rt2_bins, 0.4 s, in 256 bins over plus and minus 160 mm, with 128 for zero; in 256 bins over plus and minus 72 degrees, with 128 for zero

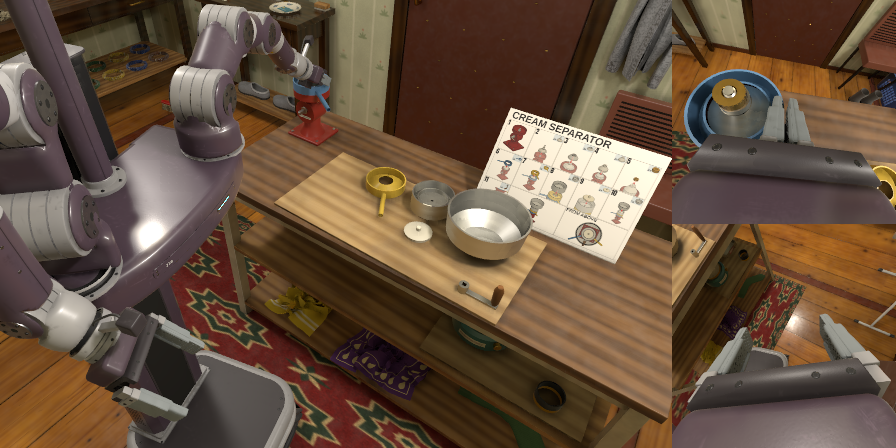R 267 -252 309, 64 24 -73, 35 -94 0, 94. L 30 861 227, 23 78 -58, 96 -28 1, 8. Base. Camera 591 -501 933, -26 69 -68, 93 36 1

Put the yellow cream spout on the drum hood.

0 128 128 128 128 128 128 0 164 98 133 128 128 121 230 128 128 128
